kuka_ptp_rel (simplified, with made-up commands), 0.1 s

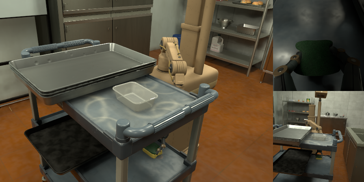R joints -54 96 77 71 -51 95, 393 235 557, 74 2 -67, 3 -100 0, 57, tips 0 -41 122, 10 30 123, -10 32 123. Torso joints 327. Camera 1107 862 1343, -61 -65 -45, -74 67 5

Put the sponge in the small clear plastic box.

PTP_REL {A1 -0.92, A2 1.34, A3 -5.72, A4 5.11, A5 1.89, A6 -6.81}
GRIP(44.3)
SET_index({index_x 0.0, index_y 1.5, index_z 0.8})
SET_middle({middle_x 0.0, middle_y 0.8, middle_z 0.9})
